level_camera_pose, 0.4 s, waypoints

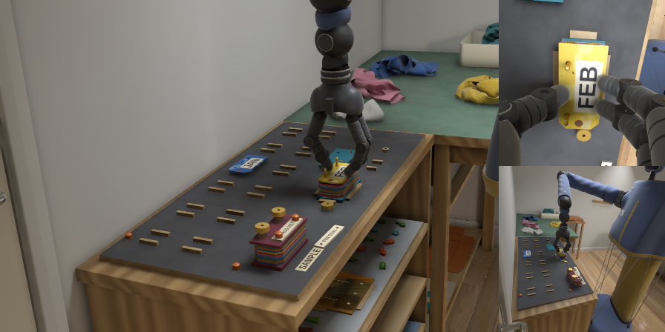R 155 542 1407, 1 100 -1, 89 -2 -45, 30, tips 0 -25 176, 15 27 179, -15 27 179. Base. Camera 617, -2 36 93, 100 6 0
R539635602501600499589498455030t500500500i500500500m500500500 B500500500

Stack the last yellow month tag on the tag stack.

R539636602501600499589498455015t500511496i500489497m500490497
